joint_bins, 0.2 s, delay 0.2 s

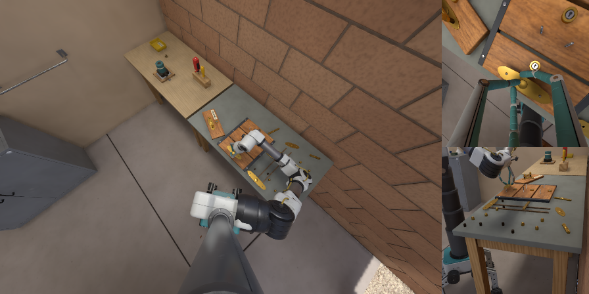R joints 42 35 -58 113 -128 86 8, 428 0 60, 17 25 -95, -55 -78 -30, 21, tips 0 7 195, 20 6 198, -22 7 198. Torso joints 465. Base. Camera 33 5 1124, 35 8 -93, 21 -98 0

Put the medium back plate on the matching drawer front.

127 128 127 127 127 126 127 9 128 128 128 128 128 128 128 128 128 128 128 128 128
